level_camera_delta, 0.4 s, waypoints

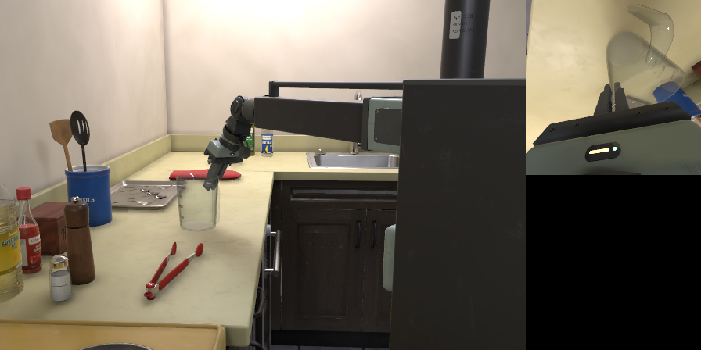R -153 297 1375, -42 86 29, -68 -9 -73, 8. Camera 410, 0 19 98, 100 0 0

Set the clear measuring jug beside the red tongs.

R500487501500500500492
